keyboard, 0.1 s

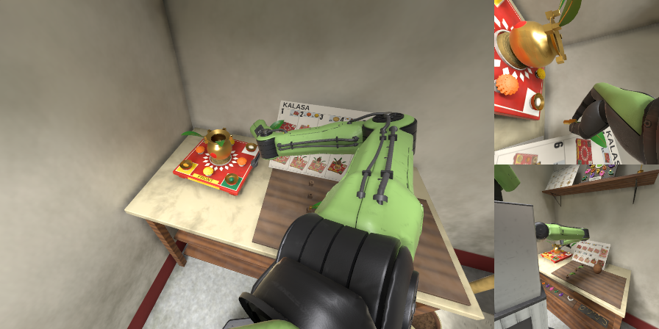R 75 475 640, 41 68 61, -59 -31 75, 0, tips 15 37 124, 16 56 125, 7 45 63, -10 43 56. Base. Head -50 45. Camera 1410, 0 71 71, 100 0 0

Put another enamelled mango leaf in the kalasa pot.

> a4 r1 w2 q1
